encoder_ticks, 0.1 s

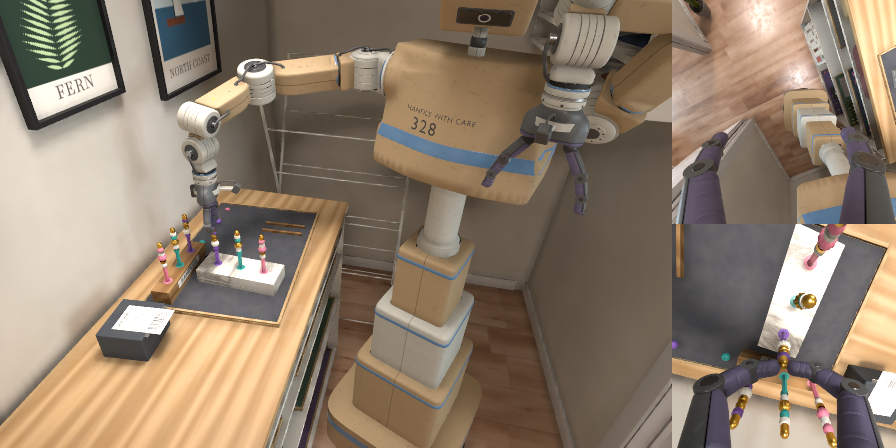R joints 85 48 -103 56 -74 6 61, 435 -486 168, 0 0 -100, 78 63 0, 7, tips 0 -12 130, 0 11 131. L joints 145 28 -113 107 -84 47 -109, 334 238 485, 0 0 -100, 0 -100 0, 126, tips 0 75 146, 0 -74 147. Torso joints 696. Base. Camera 1030 307 806, -70 -46 -54, -57 82 4
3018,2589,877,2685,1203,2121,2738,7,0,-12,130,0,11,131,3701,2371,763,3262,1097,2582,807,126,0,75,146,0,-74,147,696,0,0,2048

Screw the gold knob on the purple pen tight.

3020,2589,877,2682,1200,2122,2737,9,0,-14,130,0,13,131,3701,2372,764,3262,1097,2582,808,126,0,75,146,0,-74,147,696,0,0,2048
